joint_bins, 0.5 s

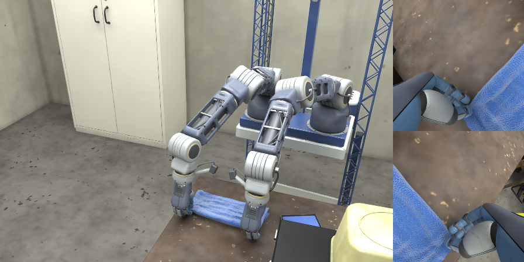R joints -7 67 -27 51 30 58 -19, 851 -166 842, -47 -1 -88, 88 2 -47, 6, tips 13 30 104, 17 48 106, 3 50 105, -11 48 103. L joints -16 67 -22 48 23 59 0, 854 34 844, -47 -1 -88, -88 -2 47, 3, tips 12 -31 104, 19 -45 106, 3 -48 106, -12 -50 103. Torso joints 503. Camera 1666 267 1618, -79 -39 -48, -44 90 -1

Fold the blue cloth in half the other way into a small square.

130 121 133 130 126 127 111 129 128 123 128 128 131 127 128 132 128 129 134 127 130 120 133 131 125 127 109 128 128 133 128 127 121 127 128 122 127 129 125 127 128
